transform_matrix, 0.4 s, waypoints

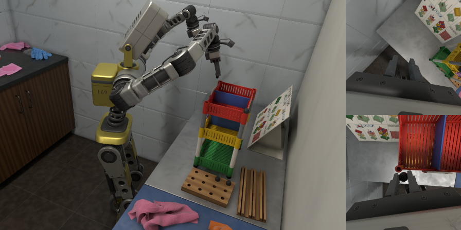R 478 12 422, 33 -4 -94, -11 -99 0, 22. L 407 330 443, 41 8 -91, 18 -98 0, 30. Base. Camera 230 -1265 936, 3 85 -52, 100 1 9
right matrix: 0.937 -0.108 0.332 0.478 -0.102 -0.994 -0.036 0.012 0.334 0.000 -0.943 0.422; gripper: 0.022
left matrix: 0.892 0.179 0.414 0.407 0.161 -0.984 0.077 0.330 0.421 -0.002 -0.907 0.443; gripper: 0.030
base: 0.000 0.000 0.000

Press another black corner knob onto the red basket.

right matrix: 0.933 -0.108 0.343 0.498 -0.100 -0.994 -0.039 0.026 0.345 0.002 -0.938 0.414; gripper: 0.000
left matrix: 0.893 0.178 0.414 0.407 0.162 -0.984 0.076 0.330 0.421 -0.001 -0.907 0.443
